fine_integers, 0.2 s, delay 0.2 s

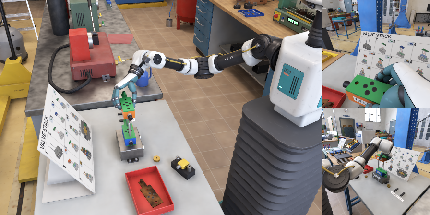R 549 -376 1046, 16 61 -78, 99 -15 8, 39, tips 15 19 124, 22 74 125, 4 72 125, -12 71 121, -28 69 109. Base. Camera 906 539 1725, -41 -71 -58, -88 48 2
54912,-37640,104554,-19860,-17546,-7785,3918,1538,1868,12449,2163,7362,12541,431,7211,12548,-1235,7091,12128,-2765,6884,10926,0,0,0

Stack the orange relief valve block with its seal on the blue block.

54883,-37613,102260,-19943,-17453,-7808,2430,2004,7179,9847,2030,4204,11426,486,5367,11858,-1196,6564,11993,-2599,6545,10845,-14,-16,-3
